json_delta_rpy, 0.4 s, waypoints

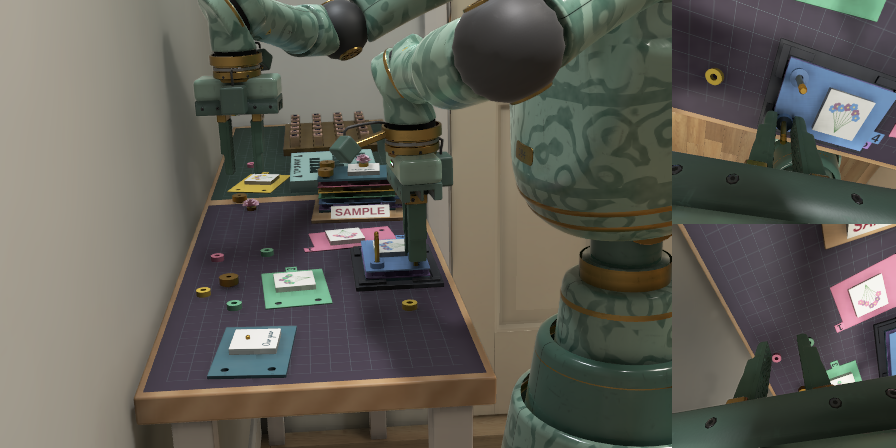R 522 -89 112, 0 1 -100, -97 26 0, 29. L 336 123 42, -1 1 -100, -6 -100 -1, 17. Base. Camera 589 1147 406, -15 -94 -30, -98 17 -5

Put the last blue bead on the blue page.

{"right": {"position": {"x": 0.1, "y": -0.2, "z": 0.1}}, "left": {"position": {"x": -0.2, "y": 0.0, "z": -7.4}, "rotation": {"roll": -0.1, "pitch": -0.2, "yaw": 0.0}, "grip": 0.24}}
